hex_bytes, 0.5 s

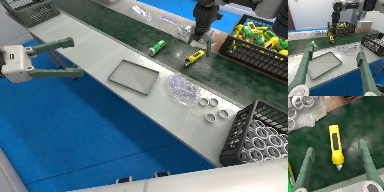R 328 474 619, 31 91 27, 63 2 -77, 124. L -223 267 308, 88 19 43, 42 8 -90, 124. Camera 575, 0 86 51, 100 0 0

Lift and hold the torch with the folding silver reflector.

7E47DC8307BA82A8400008008007FE801800800000
